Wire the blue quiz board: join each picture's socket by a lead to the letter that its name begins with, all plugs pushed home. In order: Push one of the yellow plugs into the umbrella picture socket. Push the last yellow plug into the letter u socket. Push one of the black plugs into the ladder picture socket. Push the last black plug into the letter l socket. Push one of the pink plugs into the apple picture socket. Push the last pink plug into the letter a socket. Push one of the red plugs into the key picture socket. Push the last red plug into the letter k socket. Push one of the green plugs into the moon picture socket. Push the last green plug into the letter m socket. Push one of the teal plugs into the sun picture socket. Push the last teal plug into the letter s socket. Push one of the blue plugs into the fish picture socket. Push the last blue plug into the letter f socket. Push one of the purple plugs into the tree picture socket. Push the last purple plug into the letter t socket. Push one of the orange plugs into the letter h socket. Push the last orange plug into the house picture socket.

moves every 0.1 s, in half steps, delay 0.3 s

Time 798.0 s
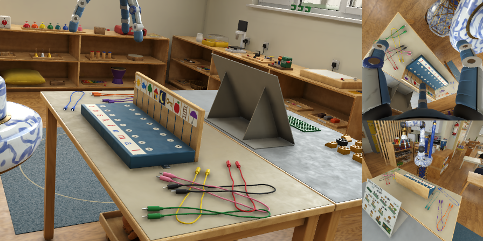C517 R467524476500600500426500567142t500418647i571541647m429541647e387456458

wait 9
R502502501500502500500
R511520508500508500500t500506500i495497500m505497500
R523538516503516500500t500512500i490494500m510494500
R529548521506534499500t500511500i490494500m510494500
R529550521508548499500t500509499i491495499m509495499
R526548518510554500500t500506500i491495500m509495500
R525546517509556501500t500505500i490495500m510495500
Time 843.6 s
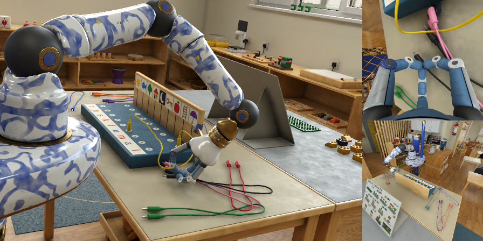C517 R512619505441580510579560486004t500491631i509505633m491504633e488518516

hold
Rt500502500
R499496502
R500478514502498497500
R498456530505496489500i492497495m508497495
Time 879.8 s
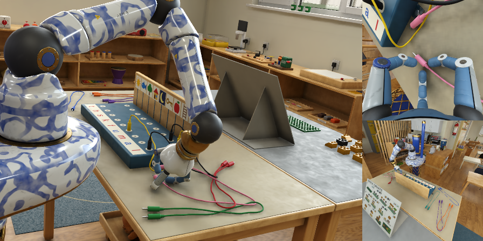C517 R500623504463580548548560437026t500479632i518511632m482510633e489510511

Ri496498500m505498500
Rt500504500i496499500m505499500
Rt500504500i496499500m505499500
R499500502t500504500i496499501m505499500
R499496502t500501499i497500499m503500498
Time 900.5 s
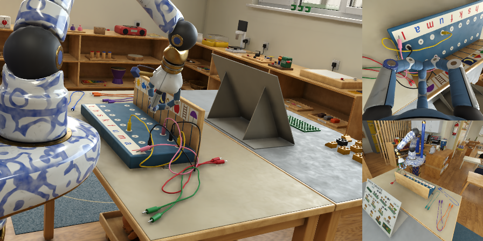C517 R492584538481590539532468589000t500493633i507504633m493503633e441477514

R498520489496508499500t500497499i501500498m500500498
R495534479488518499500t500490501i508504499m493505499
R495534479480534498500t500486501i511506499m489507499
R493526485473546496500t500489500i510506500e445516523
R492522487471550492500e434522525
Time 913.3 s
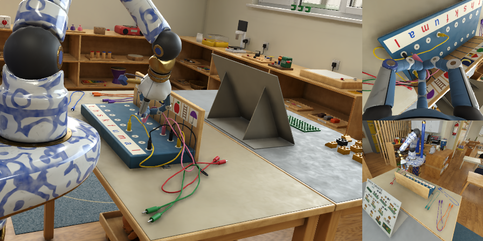C517 R486588540486586548539460583002t500493631i507503633m490504633e437477515

R498550510517496483500
R499530504507498493500
R499512502
Rt500502499i492497495m508497495
hold
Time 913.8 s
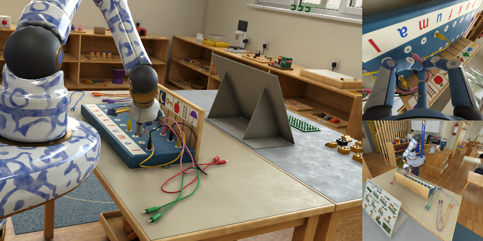C517 R484602549502571570517430570001t500493631i507503633m490504633e440490526

hold
hold
hold
R498502499499496494500
R498504499498490489500
R497506498499488487500
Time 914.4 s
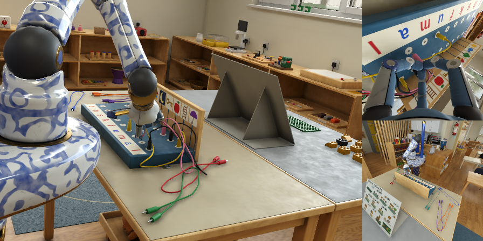C517 R484603549502571571517430570002t500492631i507503633m490504633e440492527

R498506499498490489500
R500506500497494493500
R502506504
R502506504
R503506502
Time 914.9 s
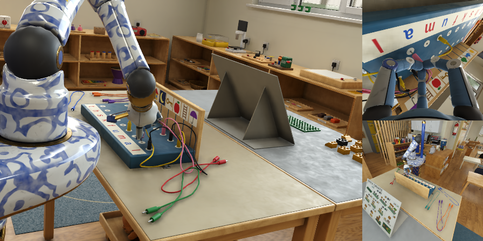C517 R483604549503572570506430571002t500492631i507503633m490503633e438494529

R500506500
R498506499
hold
R500504500t500504498i491495493m510496494
Ri490495493m511496493
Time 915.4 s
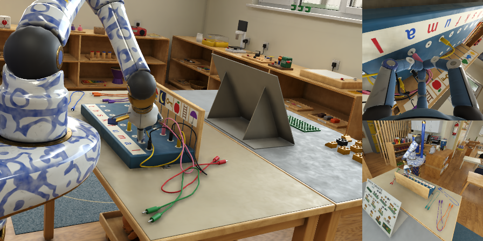C517 R484605550503572570504430572002t500493631i507504633m490504633e439496530

Rt500504497i489494492
Rt500504497m511495492
R500506500
R500510500
R500514500
R500514500
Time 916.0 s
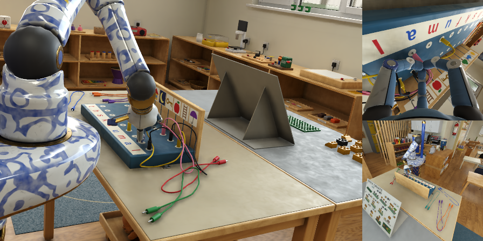C517 R484606550503572570504430572001t500493631i507504633m490504633e439496530

R500516500
R500518500
R500518500
hold
R500510500
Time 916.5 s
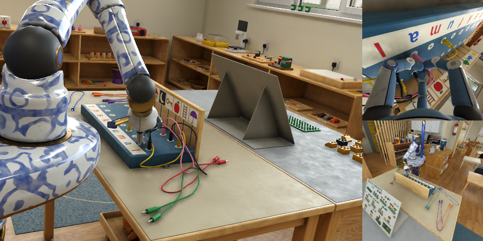C517 R484608549503571570504430571001t500494630i507505633m490505633e440498531

hold
hold
R500502500500500500500t500501499i491494493m509495493
R500496500t500495501i499498496m502499496
R501494498t500488503i508504499m494504499
R500492497t500486504i510506500m491507500
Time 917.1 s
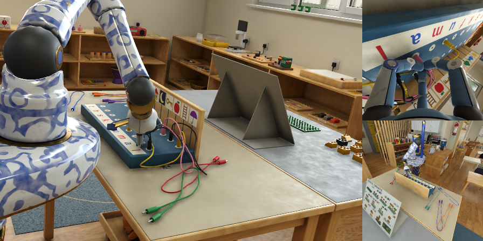C517 R484609549503571570504430571001t500494630i507505633m490505633e440500532

R499486494t500490502i511507501m490507501
R500482490t500495500i506504501m492506501
R500474486m494504501
R499464484
R500448493498504503500
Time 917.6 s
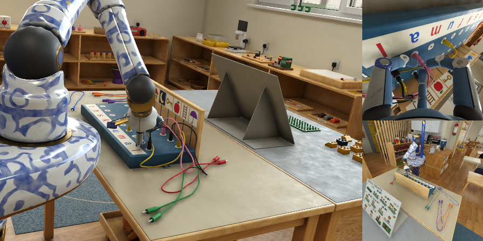C517 R484607549503571570504430571022t500481633i516509632m484509632e440498531

R502430504496510509500m501500500
R501410506491520516500m503499500
R507398500487530525500m503498500e457390387
R539412496485538529500
R576438497484544530500
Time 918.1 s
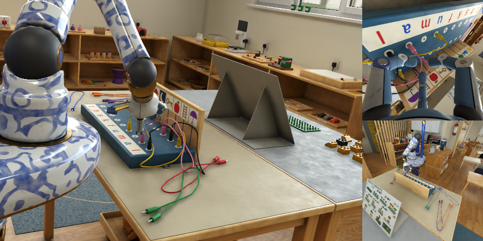C517 R484595547503572569509431572029t500479632i518511633m478513633e436484522

R599464501482546529500
R607482501483546527500e533530540
R604494502484548526500e537544555
R599498501484550523500e540550555
R599500501485550521500e545554551
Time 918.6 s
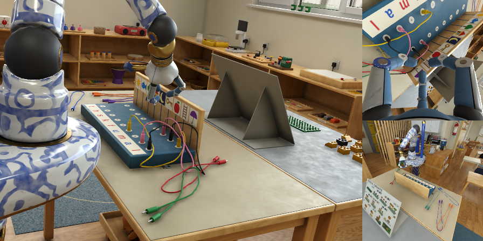C517 R498575546506582557550449570027t500479632i518511633m481511633e435469504

R599502501486552520500e551558546
R601504502487552518500e557562540
R599508501487552515500
R598524500486554512500
R590542500488554511500
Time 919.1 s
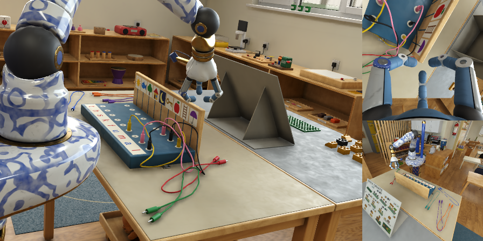C517 R526575546509591540586473543027t500479632i518511633m481511633e447483519

R563572500489552509500
R533598501490552508500e527582528
R510606502492548504500e505578531
R497600500493540503500e499568526
R493582500494528501500
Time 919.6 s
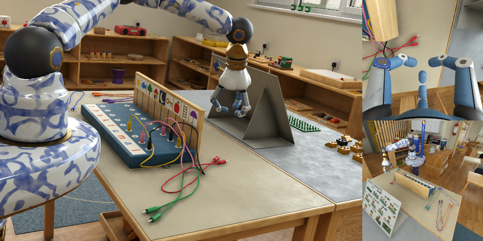C517 R550585545511597522599489499027t500479632i518511633m481511633e465503526

R494560501498516499500
R496532502
R497510500500502500500
hold
hold
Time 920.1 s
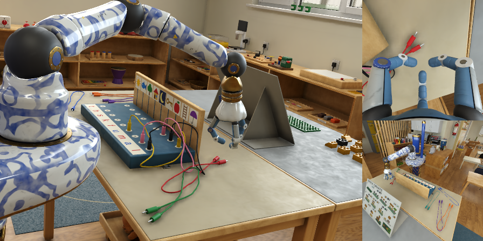C517 R551609545513598512594491468027t500479632i518511633m481511633e466520532

hold
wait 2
R500514510497500505500
R500532517490500510500
R501542520487502515500
R502544518486502517500
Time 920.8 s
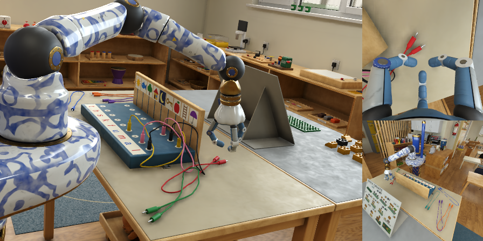C517 R550611546513599511594492467027t500479632i518511633m481511633e466520532

R501542513490502510500
R500538507497500505500
R499528502
R500522500t500502500i498498500m503499500
R500516500500500500500t500503502i496497500m505497500
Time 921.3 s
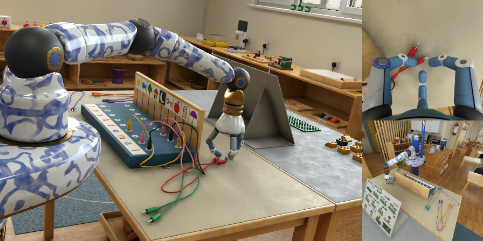C517 R550622550501600500594499466027t500479632i518511633m481511633e475533530

Rt500501503
Rt500500504i496498500m505497500
Rt500499504i496498500m505497500
Rt500494504i500501500m505497500
Rt500496503i498499498m502499498
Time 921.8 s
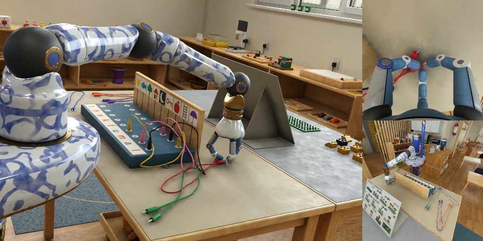C517 R550625550500600500594500466016t500486629i515509633m486508633e477535528

Rt500498502i495497496m504497495
hold
Rt500500503m504496497
Rt500499503i496498498m503497498
R499508502
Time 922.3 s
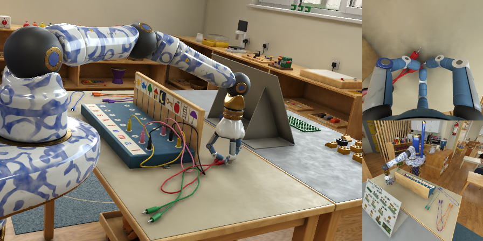C517 R550625550500600501594501466013t500486628i513508632m489507632e477535528

R501504498m502496498
R505494489498504499500e496500502
R510484475500512497500e498492503
R515480454500528497500t500501501i499499500m504498498e497484500
R521480439500542497500t500502500i498498500m504499499e508484496
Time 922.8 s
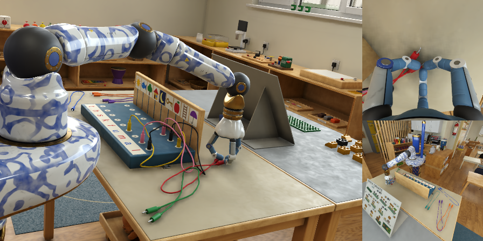C517 R550624550500600500594500466009t500486629i510506630m489507632e476535529

R523488436500548497500t500499502i503501503m498502503e509492494
R516496460500532497500t500503502i499499503m501500503
Ri498499502m502499502
R501500498498502499500t500505501i496498501
Rt500505500i495498500m504498500
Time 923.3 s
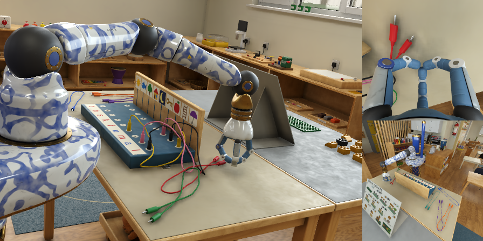C517 R555621536502600500579498438007t500486632i510505631m492505631e477532528

R500500500500500500500t500505500i495498500
R504500488500510500500i498499499m501499499
R515498454500540497500t500503498i495497497m504497497
R524498427501564496500t500503497i495497496m505497496
R524500424502566497500m505497497e515504489
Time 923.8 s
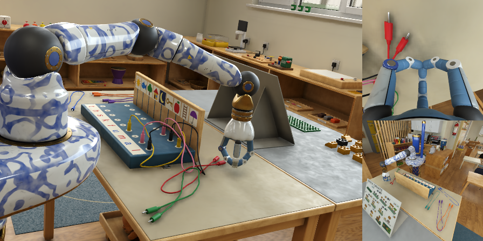C517 R555621535502600499577498436000t500492634i507504634m494504634e477532528

R523504433501560496500
R521510434501554496500
R519516438501546496500
R516522450500534497500
R511522471501520498500t500503498i496498497
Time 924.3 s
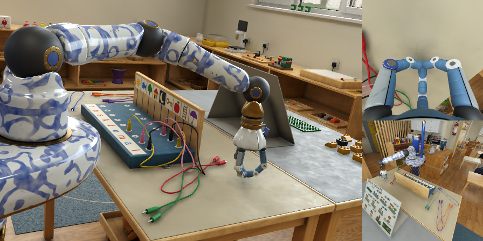C517 R562621518505600498532496405000t500492633i506503634m494504633e481533525

R505514486t500498499i501501498m499500498
Rt500491499i508505498m491505499
Rt500488500i512507499m488507499
Rt500490500
Ri506504501
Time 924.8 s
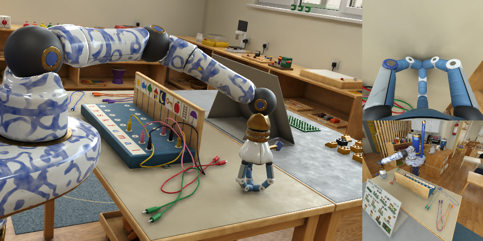C517 R565626508506600498510497401001t500491633i507504633m493504633e485535522

hold
hold
hold
R500496500
R500492500
R500486500
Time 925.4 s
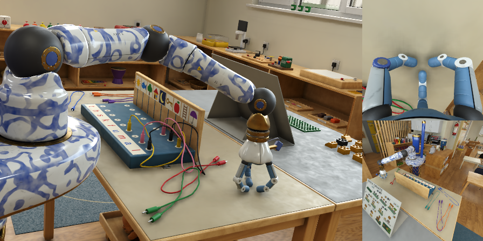C517 R565626508506600498511497401026t500479632i518511633m482510632e485535522

R500478500
R500466500
R500458500e492484504
R500452500
R500450500
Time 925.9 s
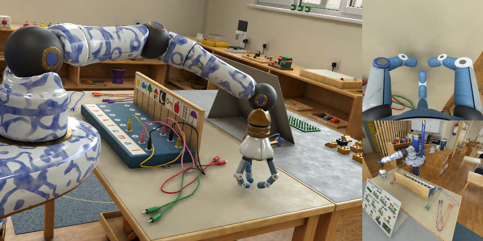C517 R565622508507600498511497401026t500479632i518511633m482510632e485533522

R498456499
R500466500
R500482500
hold
hold
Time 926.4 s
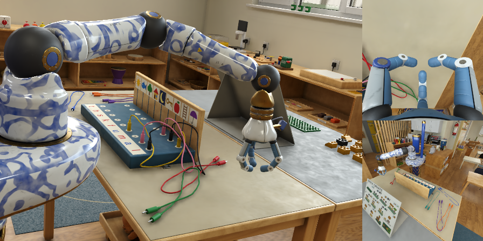C517 R565610508507600498511497401026t500479632i518511633m482510632e483527523

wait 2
R491502523500492500500
R483502549503480500500
R480502559505462496500e475494519
R481504555508448496500e477492516
R482504551508442496500e480488511
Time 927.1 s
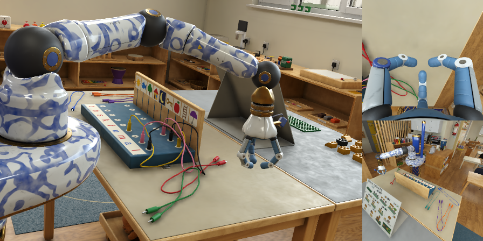C517 R564608510506600498513497401026t500479632i518511633m482510632e482525523

R483502549509442494500
R485500546509442491500
R485500546507442490500
R483500545505442489500e483486507
R485502543506442487500e485490507
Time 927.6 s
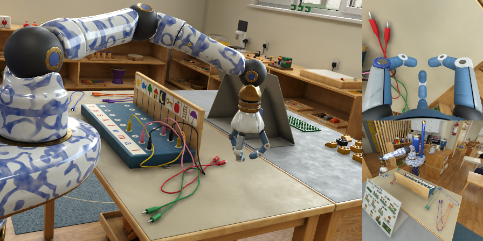C517 R559609525509599508556501417026t500479632i518511633m482510632e476522527

R483502545508442486500e484488506
R482502546506442485500e485486504
R480502549506442485500e484490506
R479500551504444483500
R479502551503456485500
